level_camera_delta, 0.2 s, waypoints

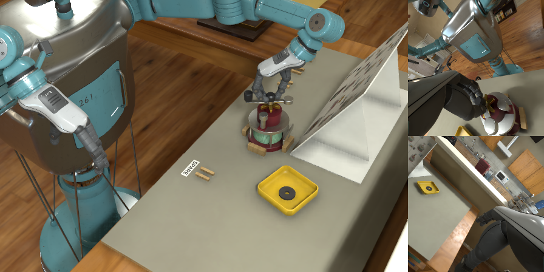R -247 629 641, 0 100 0, 83 0 -55, 96, tips 15 -12 123, 21 106 124, 4 106 125. L 143 783 984, -1 100 -1, 99 1 11, 16, tips 15 -31 124, 24 -62 126, 5 -61 124. Base. Camera 944, -2 68 73, 100 3 0

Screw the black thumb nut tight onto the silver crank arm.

R500500500t500500500 L501500501501497499485t501487496i499508498m500505498 B500500500
